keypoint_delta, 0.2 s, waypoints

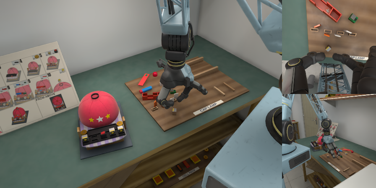R 98 585 636, 2 100 1, 85 -3 53, 20, tips 0 -23 158, 30 123 159, 0 20 160, -30 123 158. Camera 656, -4 64 77, 100 6 0

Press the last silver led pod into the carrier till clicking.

R498493495513501494492497527t500500500i500501499m500500500r500501499
